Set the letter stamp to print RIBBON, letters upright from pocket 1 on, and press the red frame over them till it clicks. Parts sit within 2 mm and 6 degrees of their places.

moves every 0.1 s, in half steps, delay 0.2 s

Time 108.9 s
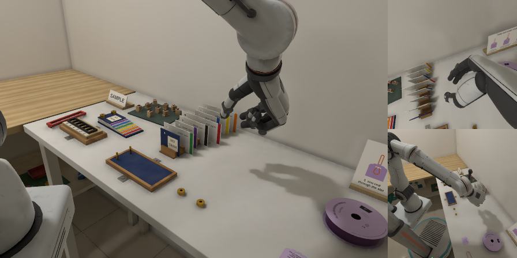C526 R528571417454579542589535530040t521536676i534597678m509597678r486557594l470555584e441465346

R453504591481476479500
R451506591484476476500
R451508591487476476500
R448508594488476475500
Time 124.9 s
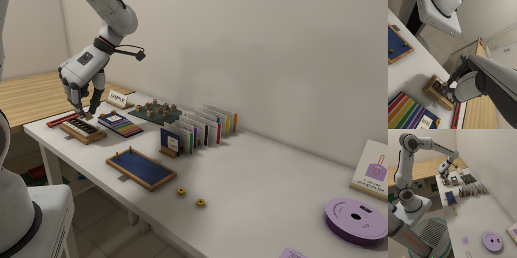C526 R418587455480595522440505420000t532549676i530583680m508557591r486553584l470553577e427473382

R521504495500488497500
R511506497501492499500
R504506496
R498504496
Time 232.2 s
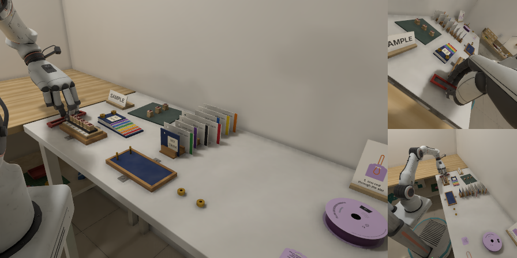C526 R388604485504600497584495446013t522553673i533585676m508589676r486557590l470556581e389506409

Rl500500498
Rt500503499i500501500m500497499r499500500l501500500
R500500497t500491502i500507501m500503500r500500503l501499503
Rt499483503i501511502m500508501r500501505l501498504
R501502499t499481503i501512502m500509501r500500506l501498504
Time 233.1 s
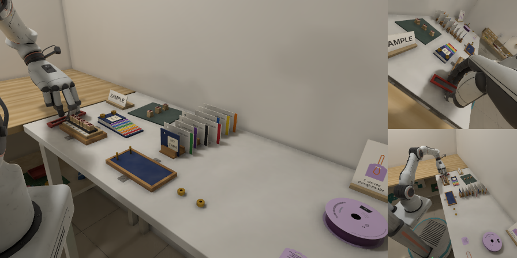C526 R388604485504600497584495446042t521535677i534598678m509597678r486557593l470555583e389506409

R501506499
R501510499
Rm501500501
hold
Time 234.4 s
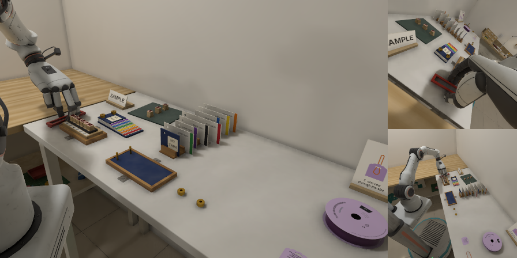C526 R388605485504600497584495446039t521535676i534597678m509594678r486557594l470555585e389507410

Rt500499500i500495500m500499500
Rt500503499i500497499m500496498
Rt501513496i499494498m500492497r500501496l501501497
Rt502525493i498492497m499489496r500500496l501501496
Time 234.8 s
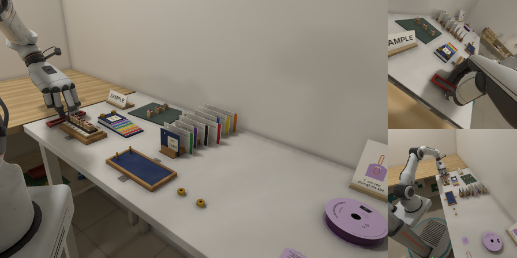C526 R388605485504600497584495446030t521540677i534591678m509591679r486557594l470555585e389506410

Rt502525492i498490497m499489495r500500496
Rt502524493i499489497m499488495r500500496l501501496
R501484499r500500496
R501462499r500501496l501501497
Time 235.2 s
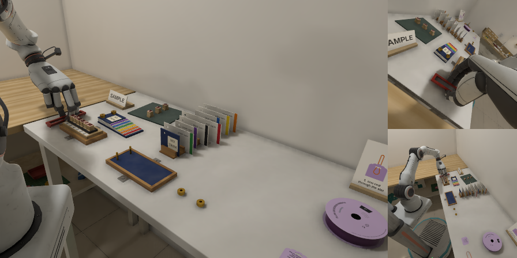C526 R388605485504600497584495446026t522543676i533590678m509590678r486557589l470556580e389506410

R504444496500496500500r500501496l500501497
R507438493499488499500
R511452486498478496500r499501496l500501497
R516474482498470496500
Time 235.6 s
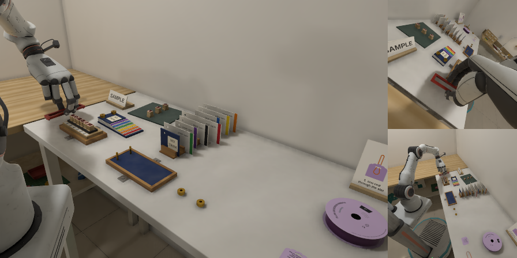C526 R389595484504600497586495449026t522542676i534590678m509590678r486558584l470558576e390501406

R519492477497466494500r499501497l500501497
R519496477496466493500
R518494478497466494500r500502498
R518494478498466493500
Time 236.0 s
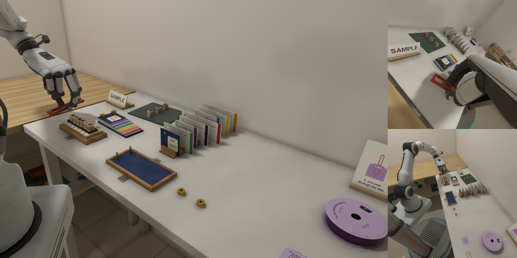C526 R392592480507600497595492469026t522542676i534590678m509590678r486559581l469559573e390493401

R519494477498466493500
R519494477498466493500
R519492477500466494500
R518494478500466494500
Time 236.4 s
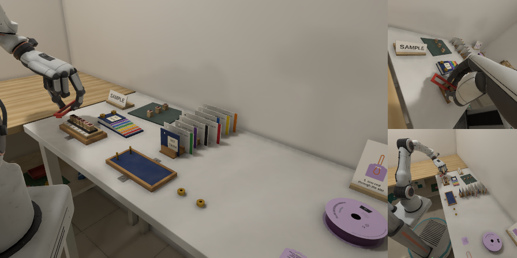C526 R396591476513599497599487495026t522542676i534590678m509590678r486560580l469559572e391484392

R519494477501466493500
R519494477501466493500
R518494475501466493500
R518496475500466494500
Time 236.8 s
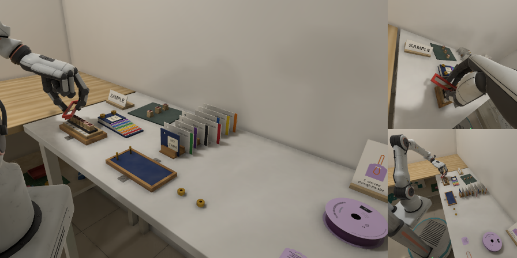C526 R401590471518598502595482524026t522542676i534590678m509590678r486560580l469559572e395475380

R519496474500466494500
R519494474503466494500
R519494474504466496500
R519494474503466494500
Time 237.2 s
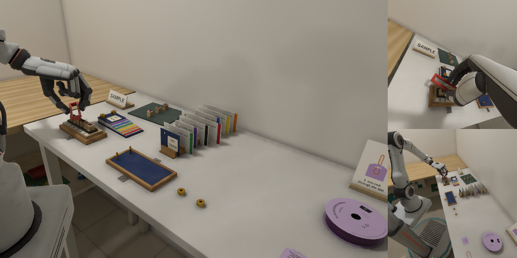C526 R404590467521598507586478545026t522542676i534590678m509590678r486560580l469559572e399470372

R520496475503466494500
R519496477504468496500
R516504480504474496500
R511514486503482497500
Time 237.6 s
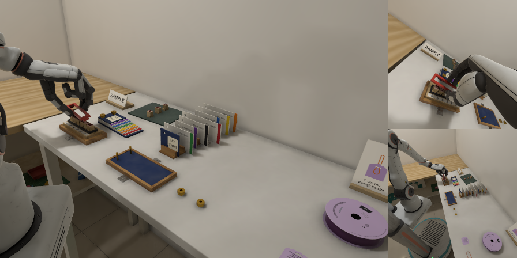C526 R408589463522596515571474565026t522542676i534590678m509590678r486560580l469559572e404465361

R505516491501490499500
R504508496
hold
hold
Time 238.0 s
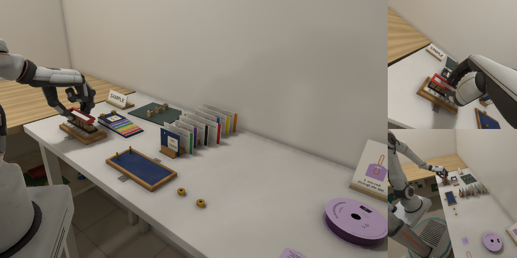C526 R410592460522596519562471573026t522542676i534590678m509590678r486560580l469559572e407463357

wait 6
R499506499499498501500
R499512499497494500500t501523493r500501499
R499510499
R500506500
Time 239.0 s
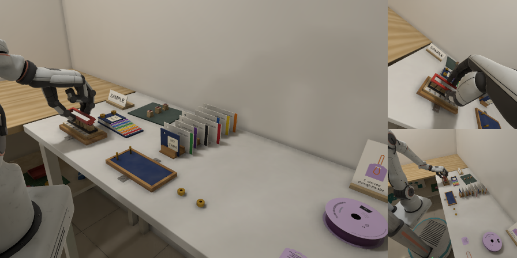C526 R410592460521596519562472573026t522542676i534590678m509590678r486560580l469559572e407463357

R501506499
R503504500
R506502500
R507500501
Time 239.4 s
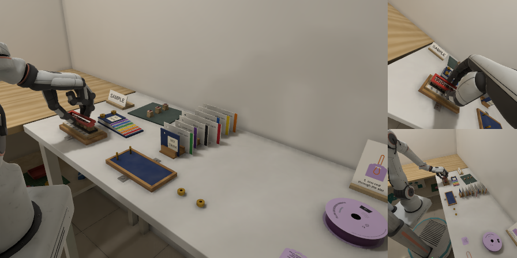C526 R410595460521596519560472575026t521542676i534590678m509590678r486561579l469559572e407464359

R508500500499500501500
R510500501496500504500
R510502501492500512500
R509504503488500516500
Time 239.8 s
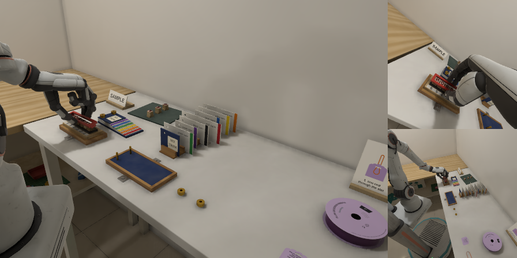C526 R411595460521596518560473575026t521542676i534590678m509590678r486561579l469559572e407464359

R506506503485500516500
R503506503485500516500
R502508504488500513500
R503508503492500512500
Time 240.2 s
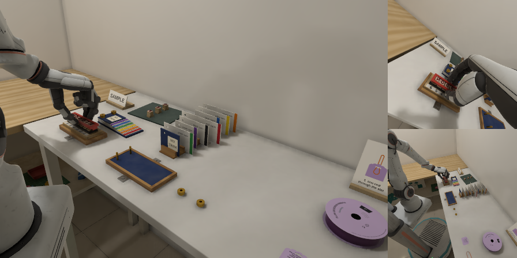C526 R411597461510599508563488577026t521542676i534590678m509590678r486561579l469559572e410463358

R501506501
R501502499
hold
hold
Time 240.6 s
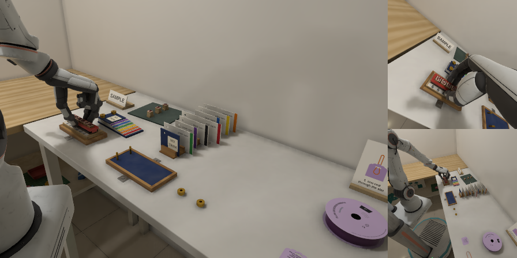C526 R411598461503600503563496578026t521542676i534590678m509590678r486561579l469559572e411463359

hold
R501500499t502530490i498486495m500486494r499500500
Rt505546480i496477491m499478490r499500501l500500501
R501502499t506554475i496473490m499474488
R501506499t506554474i496473490m498473488
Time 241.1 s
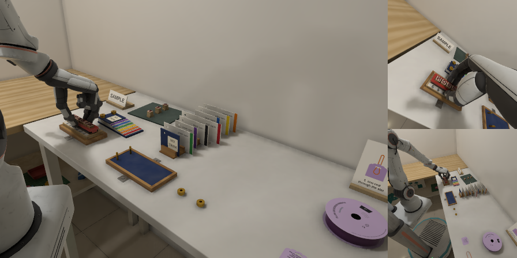C526 R411598461503600503563495577026t521542676i534590677m509590678r486561579l469559572e410463359

R501510499r500501499l501500500
R501516499l501500499
R501520499
R501526499t508554474m499473487
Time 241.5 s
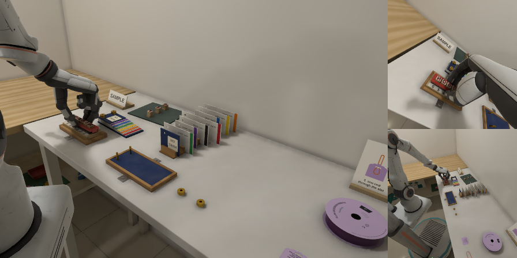C526 R411599461503600504563495577025t520543676i533589677m508589678r485561580l469559573e410463359

R503530497
R503532497
R503534497
hold
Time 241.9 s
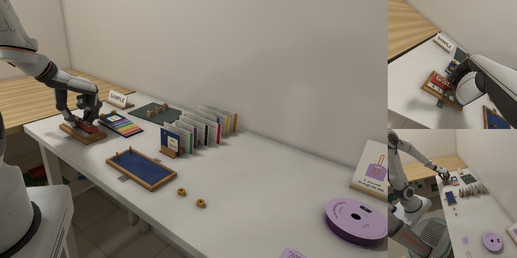C526 R411599461503600504563495577025t520543676i533589677m508589677r486561579l469559572e410464360

hold
R503528497
R503520497
R503512497
R503504497
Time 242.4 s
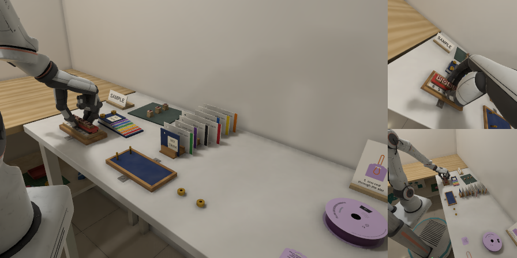C526 R411599461503600504563495578025t520543676i533589677m508589677r486561579l469559572e410464360

R503500497
R503500500
R503500500
hold
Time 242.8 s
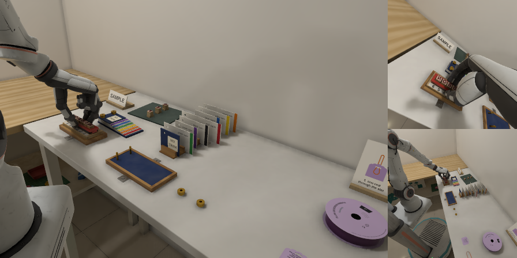C526 R411599461503600503563495578025t521543676i533589678m508589677r486561579l469559572e410464359

hold
R501498499t503529490i498486495m500486494
R501494499t500501500i500499500m500499500
Rt500499500i500501500m500501500
Rt500499500i500502500m500501500
Rt500499500i500502500m500502500
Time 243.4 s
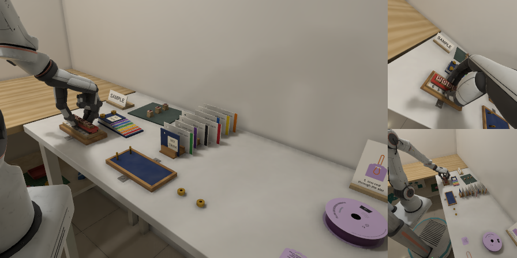C526 R411598461503600503563496578029t521540677i533590678m508590678r486561579l469559572e410463359

Ri500502500m500502500
R501502499t500495500i500505500m500505500r500497504l501498504
R501504499t501496500i500503500m501503500r500496505l500498504
R501506499t501498500m501502500r500497510l501497508
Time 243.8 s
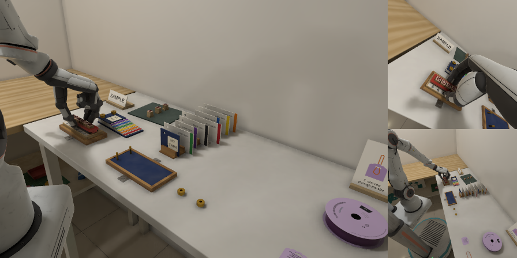C526 R411598461503600503563495577034t520538677i533593678m508593678r486561580l469559573e410463359

Rl500499505
Rt500501500r500499505l501499503
R501500499t500501500r500500503l501500502
Rr500500503l501500502
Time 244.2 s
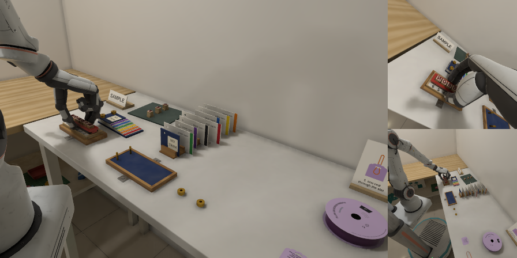C526 R411599461503600503563496578038t521536677i533595678m509595678r486557590l469556580e410464359

Rr500500503l501500502
Rt500503500i500498500m500497500l501499503
Rt500505500i500496500m500495500
Rt500501500m500495500r500500501l500500502
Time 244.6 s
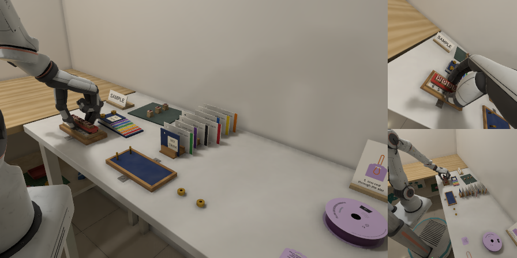C526 R411599461503600503563496578037t521537677i533595678m509595678r486557593l470556583e410464360

Ri500496500m500495500
Ri500496500m500500499
Ri500496500
Rt500507499i500500499m500498499r500500499l501500499
Rt501514497i499497499m500494499r500500496l501501497
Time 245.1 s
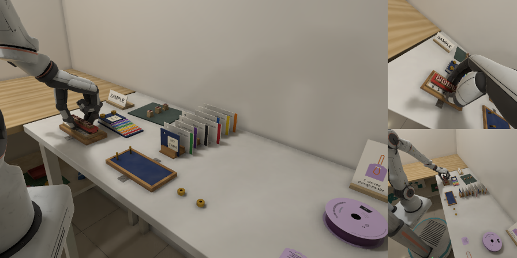C526 R411599461503600503563496577032t521537677i533590678m509591678r486557594l470555585e410464360

Rt502520495i499494498m500491498l501501496
Rt502521495i499492498m500491497r500500496l501501496
Rt502521495i499492498m499490497r500500496l501501496
Rr500500496
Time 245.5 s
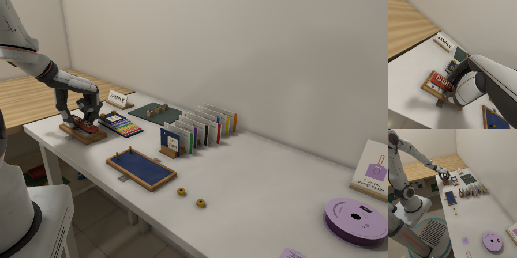C526 R411599461503600503563496577031t521538677i533590678m509590678r486557591l470556582e410464360

Rr500501496l500500497
Rt502522494r500501496l500500497
Rr500501496l500501497
R501496499
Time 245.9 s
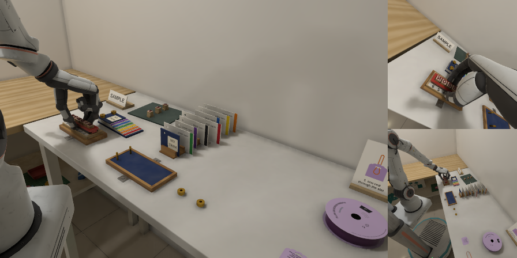C526 R411599461503600503563496577030t521538677i533589678m508589678r486557586l470557578e410464360

R501494499r500501497l500501497
R501492499500500500500
R501492499r499502498l500501498
hold
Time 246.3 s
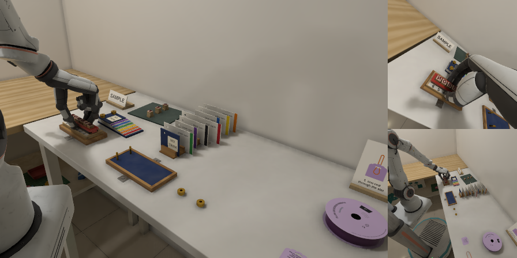C526 R411599461503600503563496577030t521538677i533589678m508589678r486558582l469558574e410463359

hold
Rr500502499
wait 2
R500500500
R500504500
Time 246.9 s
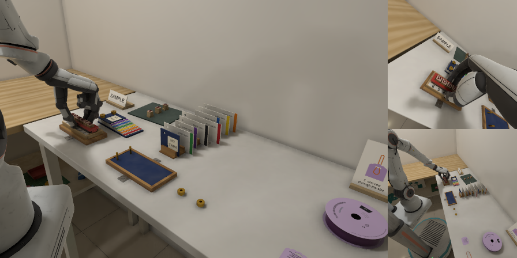C526 R411598461503600503563496577030t521538677i533589678m508589678r486561580l469559572e411463359

R501504499
R501502499
hold
hold
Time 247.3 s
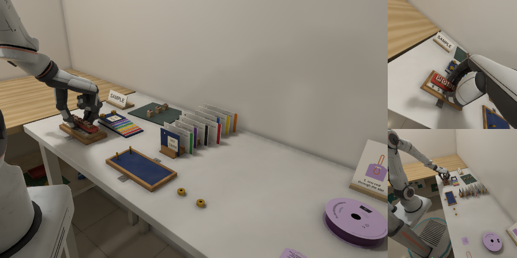C526 R411599461503600503563496577030t521538677i533590678m508589678r486561580l469559572e410464360

Rt501511497i500496499m500495498
Rt500499500i500499500m500499500
Ri500501500m500501500
Rt500499500i500502500m500502500
Rt500498500i500503500m500503500
Rt500497500i500503500m500503500
Rt500493500i500509500m500510500r500497504l501498504
Rt500490500i500513500m500514500r500496505l500498504
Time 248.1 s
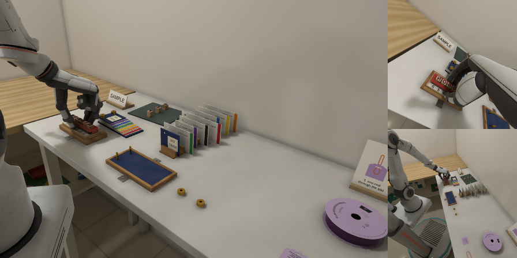C526 R411599461503600503563496577035t521536677i534592678m509592678r486561580l469559572e410464360

Rt500487499i500517500m500517499r500498509l501498508
Rm500512499r500499505l501498506
Ri500507500m500506500r500500504l500500504
Rr500500503l500500502
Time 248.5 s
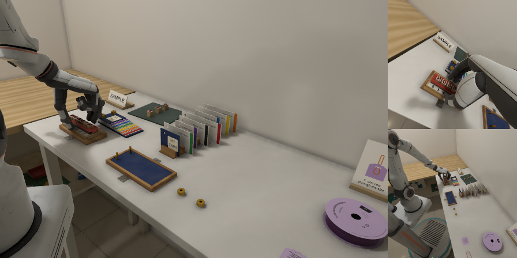C526 R411599461503600503563496577059t521526677i534605678m509606678r486557585l469557577e410464360

Rr500500503l500500503
Rr500500503
Rr500500503
Rl501500501
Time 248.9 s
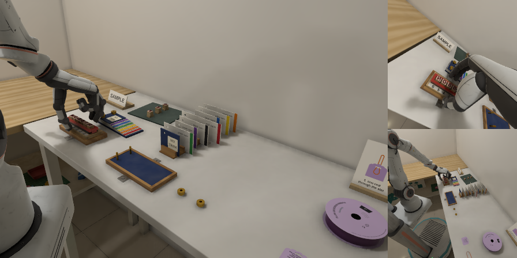C526 R411599461503600503563496577070t521520676i534612678m509612678r486557591l469556583e410464360

R500486497
R501464496
R502440489
R502420474503500500500
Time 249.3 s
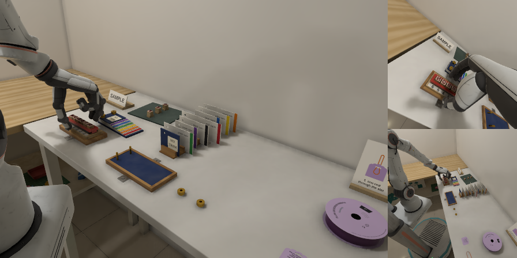C526 R411596461503600503563496577071t521520676i534612678m509612678r486557594l470556584e411463357

R502410460506500500500
R503412453507500501500
R504424455507500501500
R503442462504500501500
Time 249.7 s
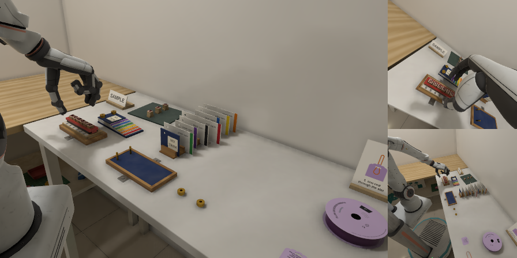C526 R411580455503600507563493577071t521520676i534612678m509612678r486557594l470556584e414461343

R501464476501500501500
R501484490
R501498499
hold
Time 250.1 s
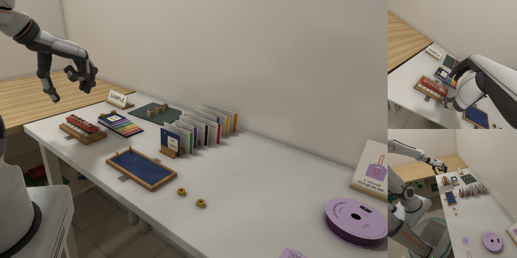C526 R412569448502599511563490577071t521520676i534612678m509612678r486557594l470556584e420461325

hold
hold
hold
R500500500
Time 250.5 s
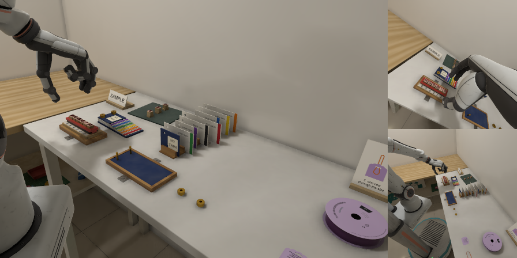C526 R412569448502599510563491577071t521520676i534612678m509612678r486557594l470556584e419461326

hold
hold
hold
hold
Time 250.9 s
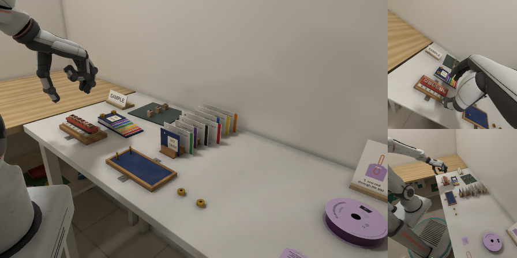C526 R412570449502599510563491577071t521520676i534612678m509612678r486557594l470556584e419461326

hold
hold
hold
hold
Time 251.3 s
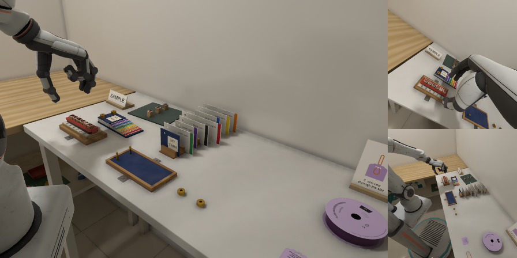C526 R412570449502599510563491577071t521520676i534612678m509612678r486557594l470556584e419461326

done
